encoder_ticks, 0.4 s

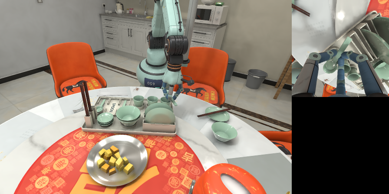R joints -16 22 98 -3 50 80, 464 136 145, 0 0 -100, 46 -89 0, 10, tips 0 -18 147, 7 7 144, -8 7 144. Torso joints 205. Base. Camera 1139 129 569, -83 -14 -54, -18 98 2
1868,2300,3165,2009,2613,2961,10,0,-18,147,7,7,144,-8,7,144,205,0,0,2048

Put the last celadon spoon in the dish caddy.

2018,2272,3186,2039,2616,2879,0,0,-9,143,3,0,141,-3,2,141,205,0,0,2048
